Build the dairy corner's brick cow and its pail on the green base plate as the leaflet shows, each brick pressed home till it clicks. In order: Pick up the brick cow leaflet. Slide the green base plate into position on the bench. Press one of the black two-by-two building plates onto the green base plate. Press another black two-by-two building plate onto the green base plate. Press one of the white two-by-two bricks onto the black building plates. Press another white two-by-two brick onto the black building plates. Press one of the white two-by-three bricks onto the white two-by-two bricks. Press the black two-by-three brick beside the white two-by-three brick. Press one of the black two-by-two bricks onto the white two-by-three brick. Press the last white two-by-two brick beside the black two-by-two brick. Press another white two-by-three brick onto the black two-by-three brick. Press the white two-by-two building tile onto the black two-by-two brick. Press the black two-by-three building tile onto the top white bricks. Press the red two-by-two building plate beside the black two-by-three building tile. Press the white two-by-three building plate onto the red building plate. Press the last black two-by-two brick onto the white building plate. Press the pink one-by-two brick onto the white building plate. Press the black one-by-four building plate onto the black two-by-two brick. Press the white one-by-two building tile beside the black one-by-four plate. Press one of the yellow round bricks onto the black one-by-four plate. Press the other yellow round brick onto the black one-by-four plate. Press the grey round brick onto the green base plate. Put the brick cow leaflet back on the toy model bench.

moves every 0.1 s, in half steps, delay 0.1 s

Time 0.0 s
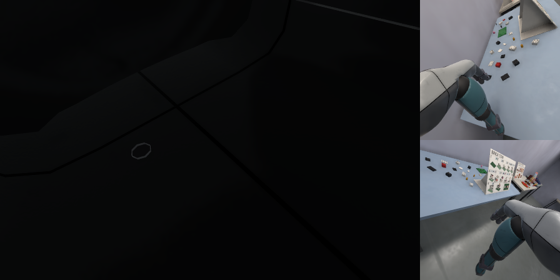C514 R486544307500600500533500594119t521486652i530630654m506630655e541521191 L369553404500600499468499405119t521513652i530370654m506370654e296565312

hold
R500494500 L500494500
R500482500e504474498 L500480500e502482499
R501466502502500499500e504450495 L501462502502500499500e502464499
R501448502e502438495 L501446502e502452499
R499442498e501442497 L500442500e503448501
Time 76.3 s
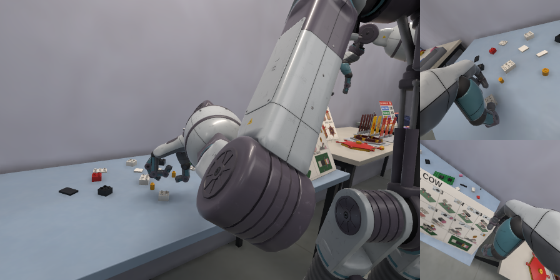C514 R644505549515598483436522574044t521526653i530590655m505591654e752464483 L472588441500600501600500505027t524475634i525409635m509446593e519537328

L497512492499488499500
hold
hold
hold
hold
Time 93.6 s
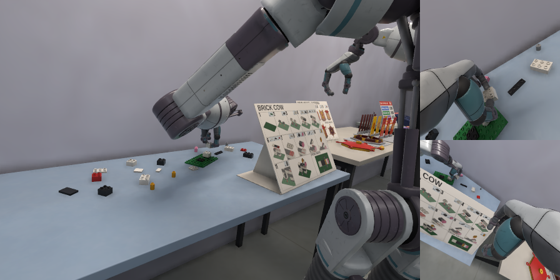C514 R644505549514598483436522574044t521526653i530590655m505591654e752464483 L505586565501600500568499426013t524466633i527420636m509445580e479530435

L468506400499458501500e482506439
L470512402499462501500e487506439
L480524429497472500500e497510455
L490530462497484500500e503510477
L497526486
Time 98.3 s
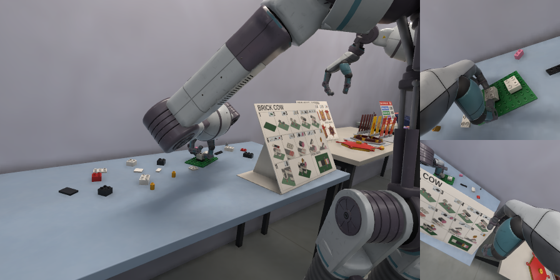C514 R644505549515598484436522574044t521526653i530590655m505591654e752464483 L496593538498600502591503460015t524467633i526417635m509446593e477534418

Lt501491496i502510495m500500496
Lt501486494i502514493
Lm500500496
Lt501485495i503516493m500500496
Lm500500496
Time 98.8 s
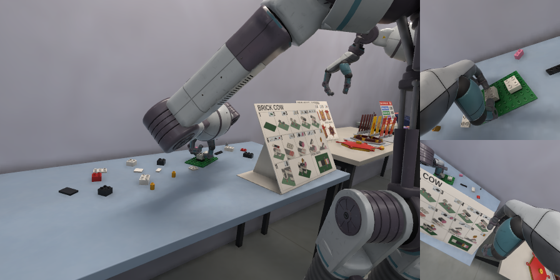C514 R644505549515598483436522574044t521526653i530590655m505591654e752464483 L496593538498600502591503460013t525466632i526418635m509446589e477534418

Lm500500496
Lm500500496
hold
L500500500m500500496
L500496500
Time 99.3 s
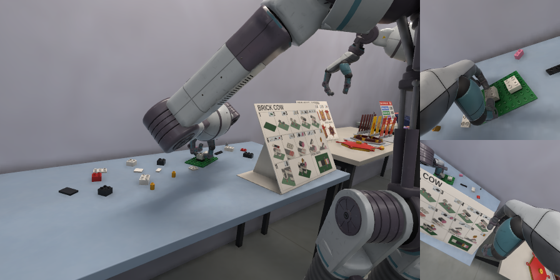C514 R644505549515598483436522574044t521526653i530590655m505591654e752464483 L496593538498600502591503460013t526465633i526418635m509446582e477534418

L500494500
L500494500t500486494m500498498
hold
hold
hold
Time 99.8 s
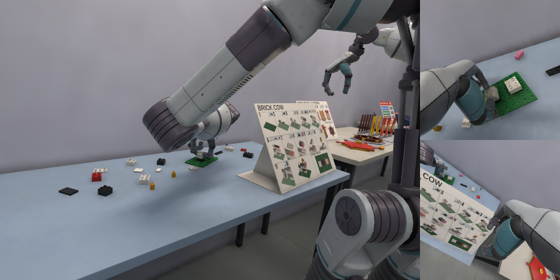C514 R644505549515598483436522574044t521526653i530590655m505591654e752464483 L496592538498600502591503460014t526465633i526418635m509444578e477534418

L500502500497494503500
L500500500494488506500
L500498500494486506500
L500498497494488506500
hold
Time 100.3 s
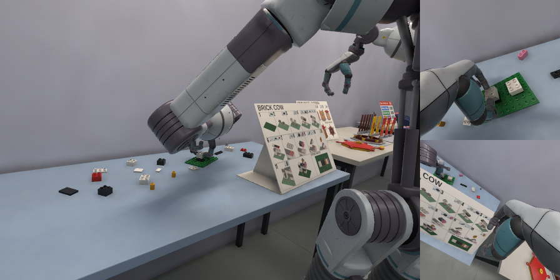C514 R644505549515598483436522574044t521526653i530590655m505591654e752464483 L496592538495600498594504467014t526465633i526418635m509444578e479535421

hold
hold
hold
L500502500499500501500
L499504501
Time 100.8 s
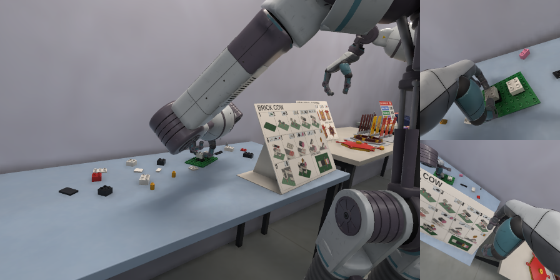C514 R644505549515598483436522574044t521526653i530590655m505591654e752464483 L496592538494600497595505468014t526465633i526418635m509444578e480536422

L500508500e499496504
L500510500
L500512500
L501514499
L501516496
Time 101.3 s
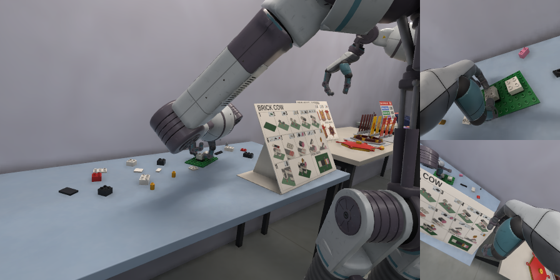C514 R644505549515598483436522574044t521526653i530590655m505591654e752464483 L496594538493600497595506468014t526465632i526418635m509444578e480536423

L501520496t499486496i503517492
L501524496
L503526497
L501518499
Lt502486495i502516494
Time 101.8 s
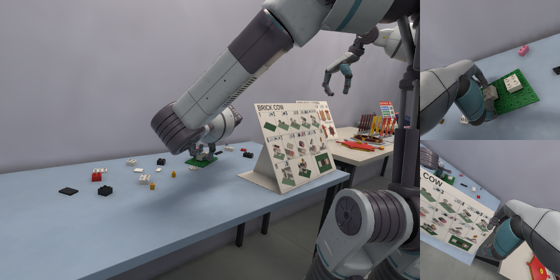C514 R644505549514598483436522574044t521526653i530590655m505591654e752464483 L496595538493600497595506468014t523465632i526419635m509444578e481536422

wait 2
L501518499t503483494i503518492
L501520499
L501524499t503482494
L501526499
hold
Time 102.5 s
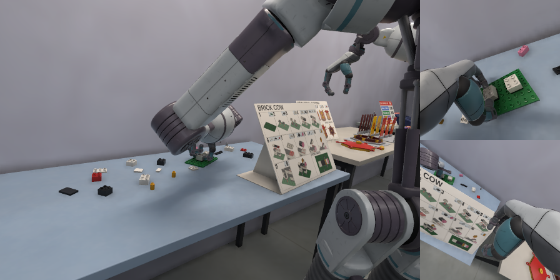C514 R645505548514598484436522574044t521526653i530590655m505591654e752464483 L496596538493600497595506468014t523465632i526418635m509444578e481537422

hold
L503528497
L503532497
L501536496
L501534496
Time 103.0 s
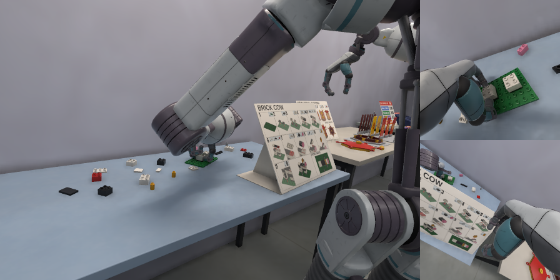C514 R645505548514598483436522574044t521526653i530590655m505591654e752464483 L496597538493600497595506468013t523465631i526418634m509444578e482537422

L501536496
hold
hold
hold
L503516497t502487496i502515495
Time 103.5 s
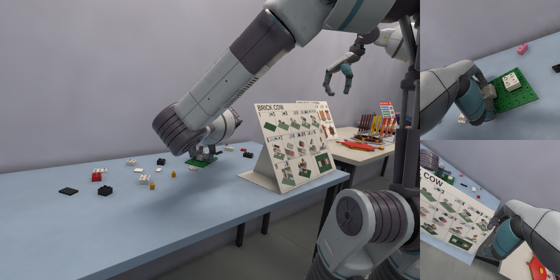C514 R645505548514598483436522574044t521526653i530590655m505591654e752464483 L496597538493600498595506468013t523465631i526418634m509444578e482537422

L503502497t501496499i501505499
L503500497t500501500i500501500
Li500499500
L501500499t500502500
L501498499i500499500
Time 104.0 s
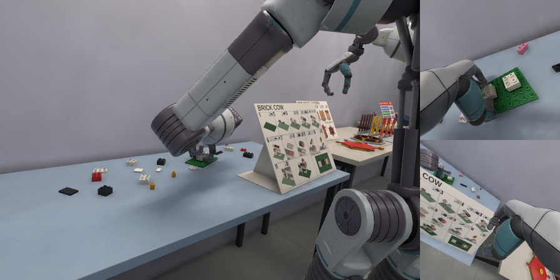C514 R644504549515598484436522574044t521526653i530590655m505591654e752464483 L496597537493600497595505468015t523466632i526417634m509444578e482537422

L500484500500502500500t500502499e489490500
L496468501501504499500i500499499e479482499
L494462503501508496500
L490466504503510494500t500500501i500499500m500501503
L479480513503510494500t501501502m500501507
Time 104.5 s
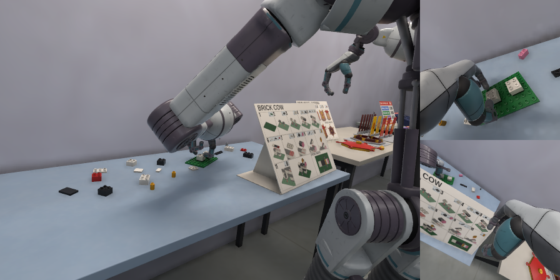C514 R644504549514598484436522574044t521526653i530590655m505591654e752464483 L496591538494600498594505465018t523468631i526416634m509444578e478534422

L467494521503510494500i500499501m500500507
L466504525501508493500m500500507
L470508521501506496500t500501501m500500507
L482510513501504499500i499499501m500501506
L494512503m500501504
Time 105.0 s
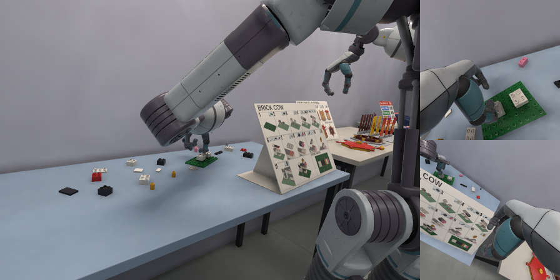C514 R644504549515598484436522574044t521526653i530590655m505591654e752464483 L488589543499600500591501458019t524469633i526415634m509445589e474530421

L500514497m500501502
L500514497
L501514499m500500501
L501516499
L500520497t501501501
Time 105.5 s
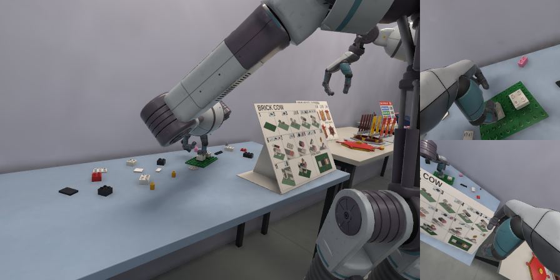C514 R644504549514598484436522574044t521526653i530590655m505591654e752464483 L488591544499600501590501457019t524469633i525414635m509446592e475531421

L500524497
L500528497
L499530499t501503503
L499530499
Lt501504505
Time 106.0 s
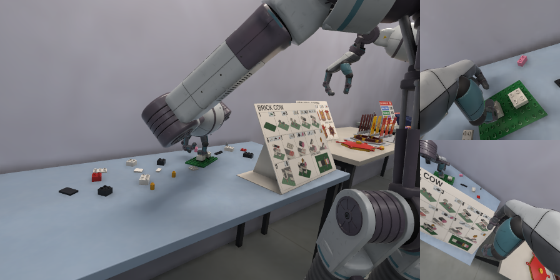C514 R645505548514598484436522574044t521526653i530590655m505591654e752464483 L489592543500600500590500457017t524467630i525414635m509446593e475531421

Lt501505505
Lt501505506
Lt501506506
L499532499t502506507
L499536499
L500540497t502506507
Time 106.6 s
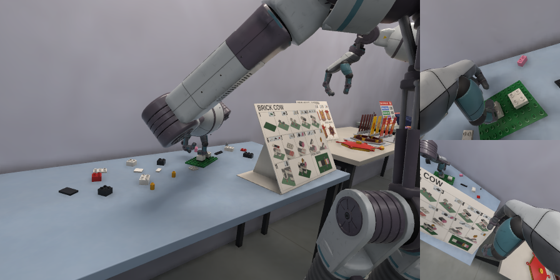C514 R645505548514598484436522574044t521526653i530590655m505591654e752464483 L489592544501600500590500457018t523468630i525414635m509446593e475532421

L499544496t502507508
hold
L499544496t503507508
Lt503508509
hold
L500540497t503511509i500498500
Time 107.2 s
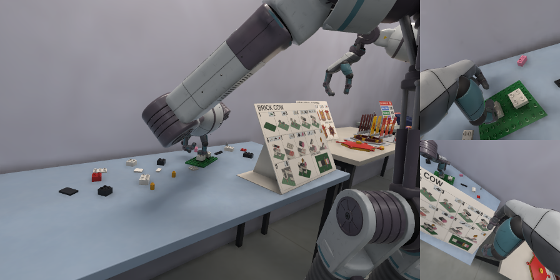C514 R645505548514598483436522574044t521526653i530590655m505591654e752464483 L489592543501600500590499457018t524468631i525414635m509446593e475532421

L499522499t503516509i499494500e500500497
L497502500t502522511i499491504e494494500
L501484501t500524510i498493505e493492499
L503472494t500519506
L490470473501496504500
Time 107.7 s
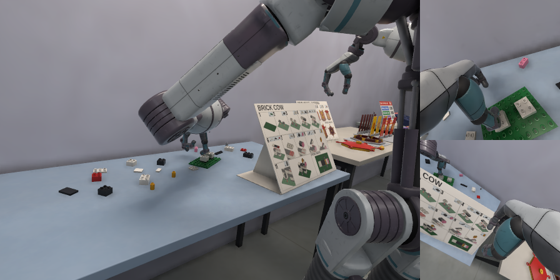C514 R644505549515598483436522574044t521526653i530590655m505591654e752464483 L488589544501600500590499457043t526489643i523405640m509446593e473530421

L476476448500492503500t497492497
L456494417499486501500t498487495
L442502394500480500500t498488496e458468415
L436506383500474500500e456460405
L437506380499472499500t500498499e462458408
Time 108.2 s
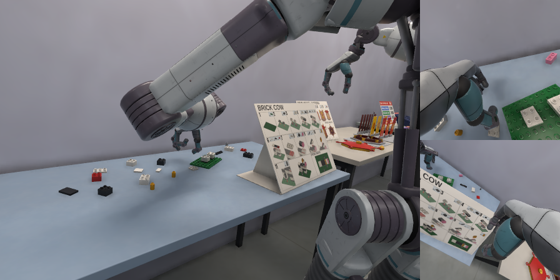C514 R644504549514598484436522574044t521526653i530590655m505591654e752464483 L477585524499600501595501469035t523481639i523404640m509446593e466524408

L437504383497470500500e468456411
L437506380497470500500e472454412
L438504384497470500500e476450414
L439506385496472499500e480450415
L438506390497474500500e486450418
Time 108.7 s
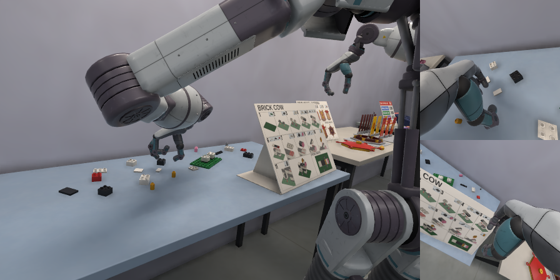C514 R644504549514598484436522574044t521526653i530590655m505591654e752464483 L460585493499600501600501495034t523479638i523404640m509446593e457512383

L444512392497478500500e493456419
L456512419497484500500e499470439
L472520446497490500500e504488462
L487516476e504498482
L494506494e501500496
